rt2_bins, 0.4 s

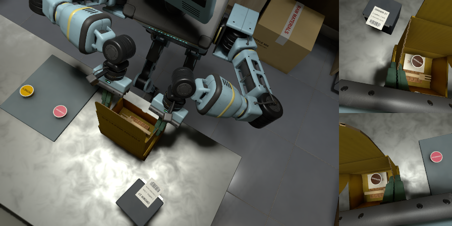R 558 -69 989, 47 -6 -88, -10 -99 1, 1. L 562 123 960, 50 -10 -86, -18 -98 1, 1. Base. Camera 835 169 1752, -41 -4 -91, -38 92 13

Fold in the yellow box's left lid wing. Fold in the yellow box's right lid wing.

0 117 133 121 126 99 113 255 120 125 118 122 100 145 248 128 128 128
